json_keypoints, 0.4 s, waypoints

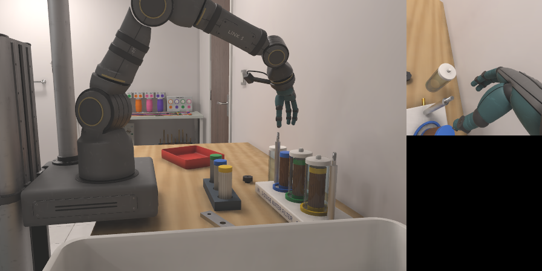R 546 59 215, 0 0 -100, 76 65 0, 64, tips 12 0 105, 20 77 105, 5 77 105. Base. Camera 144 -812 328, 18 97 -16, 98 -19 0
{"arm": {"points": [545.8, 59.1, 334.5, 514.2, 32.0, 214.4, 578.6, 86.6, 214.7], "thumb": [12.2, 0.4, 104.6], "index": [20.2, 77.5, 105.4], "middle": [5.3, 77.4, 105.2]}, "base": [0.0, 0.0, 0.000]}

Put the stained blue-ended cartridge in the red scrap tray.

{"arm": {"points": [534.0, 13.3, 303.4, 501.7, -14.2, 183.4, 566.5, 40.7, 183.5], "thumb": [12.3, 0.0, 104.5], "index": [20.2, 78.0, 105.4], "middle": [5.2, 76.8, 105.2]}, "base": [-0.1, 0.1, 0.000]}
